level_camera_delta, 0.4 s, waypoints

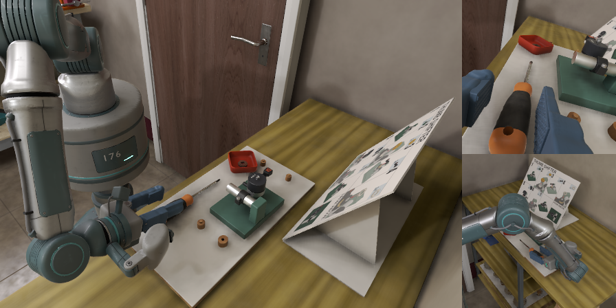R -96 528 469, 65 28 71, 73 0 -68, 47. Base. Camera 585, 3 62 78, 100 -5 0

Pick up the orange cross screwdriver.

R500524499 B500500500
